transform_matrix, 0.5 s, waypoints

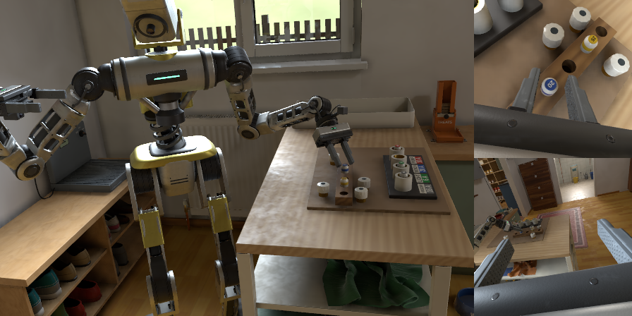R 314 -299 388, 37 93 -7, 93 -37 -1, 110. L 265 486 71, 73 4 -68, 6 -100 0, 34. Base. Camera 1417 -118 599, -91 21 -36, 26 96 -9
right matrix: 0.034 0.930 0.365 0.314 0.062 -0.367 0.928 -0.299 0.998 -0.009 -0.070 0.388; gripper: 0.110
left matrix: 0.677 0.062 0.734 0.265 0.043 -0.998 0.045 0.486 0.735 0.001 -0.678 0.071; gripper: 0.034
base: 0.000 0.000 0.000

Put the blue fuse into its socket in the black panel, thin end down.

right matrix: 0.034 0.930 0.365 0.313 0.062 -0.367 0.928 -0.299 0.998 -0.008 -0.070 0.388
left matrix: 0.675 0.074 0.734 0.265 0.050 -0.997 0.054 0.487 0.736 0.000 -0.677 0.063; gripper: 0.014
